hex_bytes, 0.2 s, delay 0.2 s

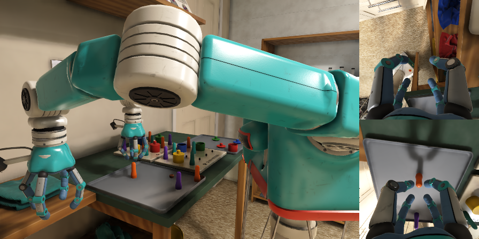R -165 278 838, 0 100 0, 94 0 35, 31, tips 0 -22 123, 23 0 123, 0 23 123, -23 0 123. L -252 252 453, 0 100 0, -100 0 -5, 60, tips 0 37 123, 37 0 123, 0 -37 123, -37 0 123. Base. Camera 363, 0 16 99, 100 -1 0

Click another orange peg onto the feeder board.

8087FE8D2800800800C6880082880D7C38007FF8007CF80982C80080B800800800800800800863800800800800800800800800800800800800800800800
